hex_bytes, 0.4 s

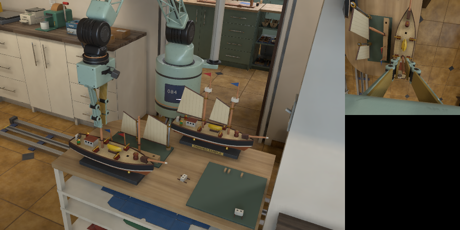R -252 611 1032, -1 100 0, -42 0 -91, 18. Base. Camera 1635, 2 49 87, 100 -4 0

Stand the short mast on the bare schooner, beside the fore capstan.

7FF800780800800800D58800800800
